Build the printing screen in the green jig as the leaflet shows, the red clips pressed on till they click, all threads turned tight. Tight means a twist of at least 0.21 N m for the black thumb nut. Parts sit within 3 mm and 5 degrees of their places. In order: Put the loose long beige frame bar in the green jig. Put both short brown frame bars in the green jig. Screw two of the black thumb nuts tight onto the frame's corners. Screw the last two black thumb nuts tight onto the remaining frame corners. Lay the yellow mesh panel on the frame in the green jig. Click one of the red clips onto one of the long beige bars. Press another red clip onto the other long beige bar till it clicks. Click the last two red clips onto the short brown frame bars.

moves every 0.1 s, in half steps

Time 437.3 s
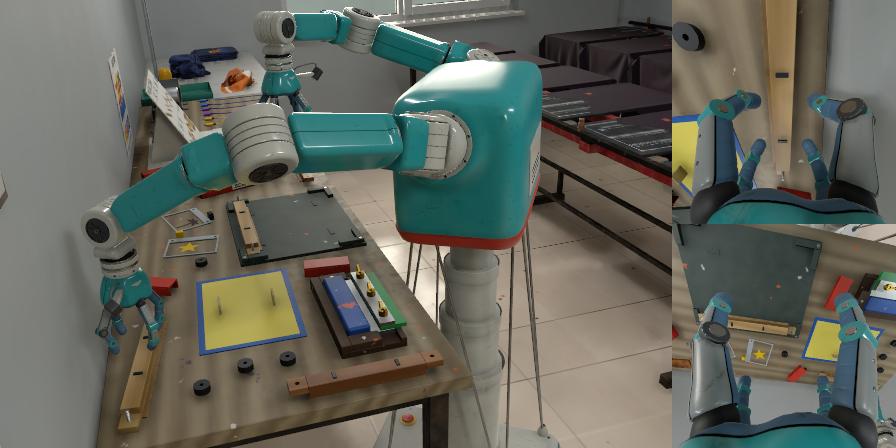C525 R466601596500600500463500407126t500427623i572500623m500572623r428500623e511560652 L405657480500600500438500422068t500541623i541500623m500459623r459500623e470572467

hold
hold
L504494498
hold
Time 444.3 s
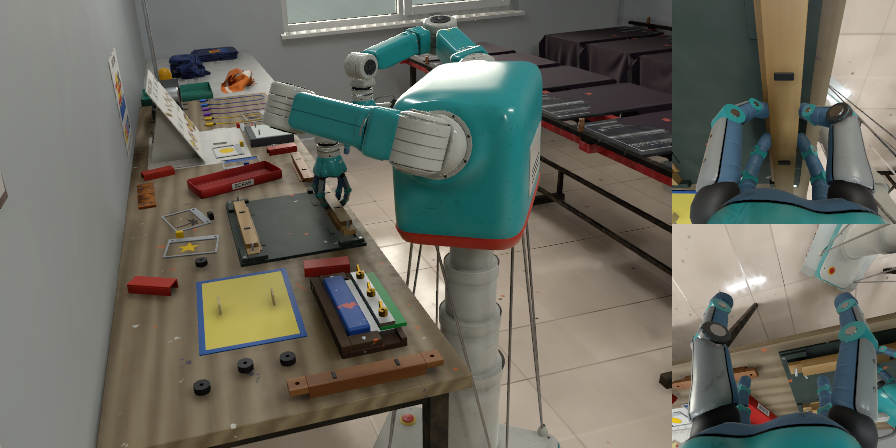C525 R512639675500600500430500429126t500427623i572500623m500572623r428500623e571575716 L490662630501600500552499586039t500527622i526500622m500474623r473500623e473583564

L502508498m499522490
R502496498 L500508498m499522490
L500510500m499522490
L500508500m499522490
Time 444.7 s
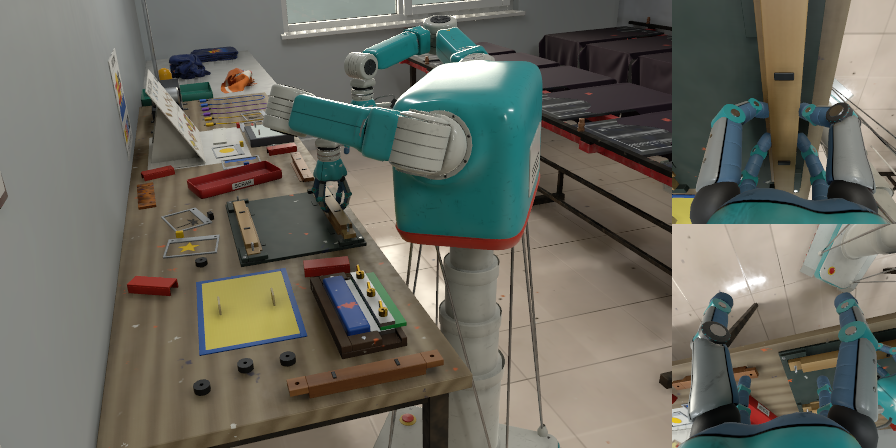C525 R512639675500600500429500429126t500427623i572500623m500572623r428500623e571575716 L490665630501600500552500585039t500527622i526500622m500474623r473500623e473585564

L502508500m498522490
L502508498m498522490
L502506498m498522490
Lm498522490
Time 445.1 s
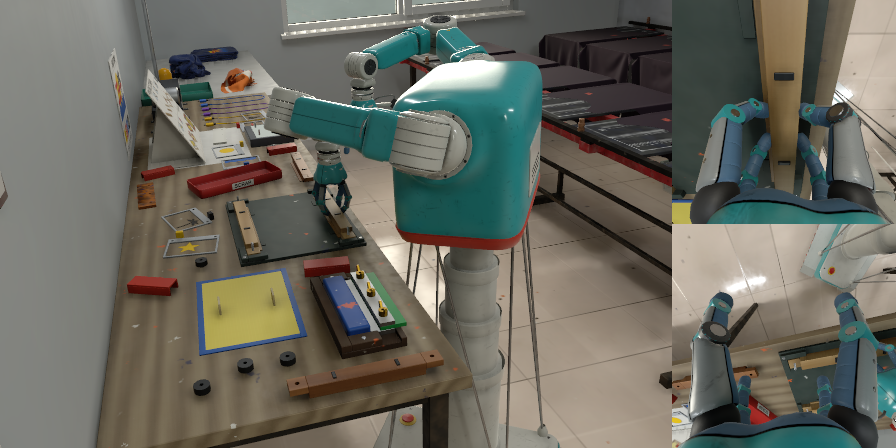C525 R513639675500600500430500429126t500427623i572500623m500572623r428500623e571575716 L490667630501600500552500585039t500527622i526500622m500474623r473500623e473586564

L502500498m498522490
Lm498522490
Lm498522491
R500498504t500508500i492500500m500492500r508500500 L502502498t500493497i489500496m499511496r512500496
